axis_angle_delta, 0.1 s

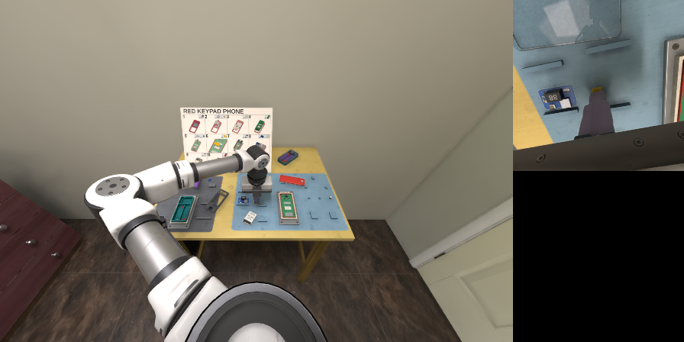R 685 -1 15, -1 1 -100, 3 -100 -1, 0. Base. Head 0 43. Camera 253 0 585, 73 0 -68, 0 -100 0

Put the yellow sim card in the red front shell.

position: 0.0 -0.1 -0.4; gripper: 0.0
base: 0.0 0.0 0.0
